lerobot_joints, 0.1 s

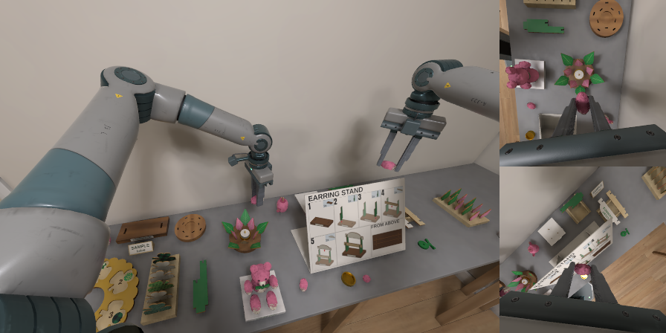R joints 103 20 -97 57 -78 95 -130, 768 -179 385, -1 0 -100, -24 -97 0, 38. L joints 108 34 -125 101 -79 63 16, 616 209 212, 0 0 -100, 69 73 0, 29. Torso joints 827. Base. Camera 138 34 746, 74 32 -60, 39 -92 0
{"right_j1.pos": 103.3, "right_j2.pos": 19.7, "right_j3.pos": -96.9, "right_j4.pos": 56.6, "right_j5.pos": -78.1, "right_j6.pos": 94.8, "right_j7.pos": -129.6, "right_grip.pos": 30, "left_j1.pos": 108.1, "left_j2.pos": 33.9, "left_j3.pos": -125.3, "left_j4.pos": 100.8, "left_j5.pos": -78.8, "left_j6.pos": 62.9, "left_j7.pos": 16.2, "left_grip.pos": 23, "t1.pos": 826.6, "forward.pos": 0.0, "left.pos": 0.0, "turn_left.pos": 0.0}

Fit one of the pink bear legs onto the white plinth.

{"right_j1.pos": 103.3, "right_j2.pos": 19.7, "right_j3.pos": -96.9, "right_j4.pos": 56.7, "right_j5.pos": -78.1, "right_j6.pos": 94.8, "right_j7.pos": -129.5, "right_grip.pos": 22, "left_j1.pos": 108.1, "left_j2.pos": 34.0, "left_j3.pos": -125.3, "left_j4.pos": 100.9, "left_j5.pos": -78.8, "left_j6.pos": 62.9, "left_j7.pos": 16.2, "left_grip.pos": 0, "t1.pos": 826.6, "forward.pos": 43.0, "left.pos": -39.0, "turn_left.pos": 2.0}
